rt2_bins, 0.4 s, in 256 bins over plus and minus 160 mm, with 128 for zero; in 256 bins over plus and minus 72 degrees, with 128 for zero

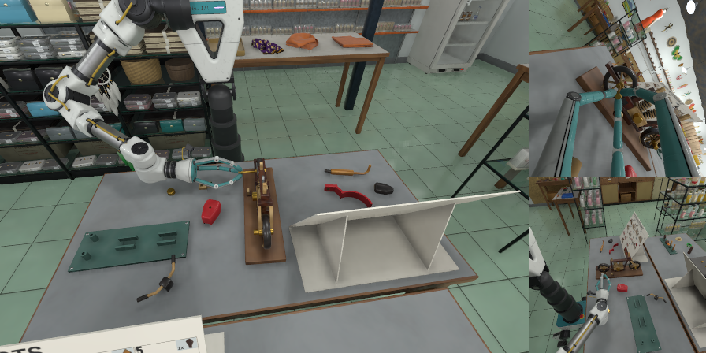R 366 42 864, 9 99 -10, 87 -3 50, 8, tips 0 -9 200, 9 6 200, -10 6 200. Base. Camera 961 45 1411, -71 10 -69, 14 99 0

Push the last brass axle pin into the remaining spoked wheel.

0 128 130 128 128 128 128 255 128 128 128 128 128 128 128 128 128 128 128 128
